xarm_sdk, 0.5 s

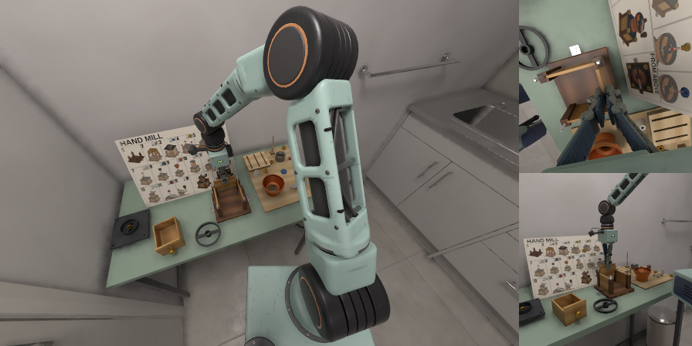R 439 282 120, 0 0 -100, 94 33 0, 5. Base. Camera -3 135 690, 64 0 -77, 0 -100 0
arm.set_servo_cartesian([439.3, 281.8, 120.0, 179.8, 0.0, 109.2])
arm.set_gripper_position(30)
base.move(0.0, 0.0, 0.0)

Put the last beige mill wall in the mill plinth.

arm.set_servo_cartesian([439.5, 281.6, 82.3, 179.7, -0.5, 109.2])
arm.set_gripper_position(0)
base.move(-0.1, 0.1, 0.0)
